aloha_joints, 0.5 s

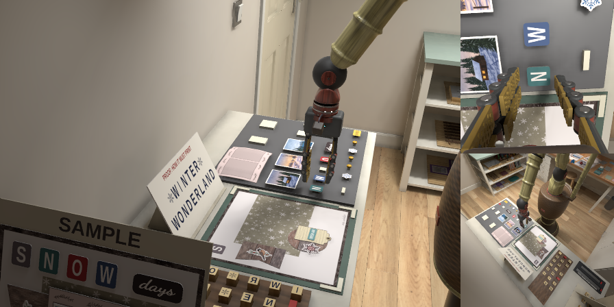R joints -3 13 40 99 0 29 95, 521 29 63, -1 0 -100, -100 2 1, 45. Torso joints 231. Base. Camera 415 1258 729, 24 -86 -45, -96 -29 4
[-0.059, 0.222, 0.691, 1.719, -0.003, 0.511, 1.651, 0.34, 0.231, 0.000, 0.000, 0.000]

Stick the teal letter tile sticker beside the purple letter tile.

[-0.063, 0.261, 0.710, 1.701, -0.011, 0.475, 1.653, 0.34, 0.231, 0.000, 0.000, 0.000]
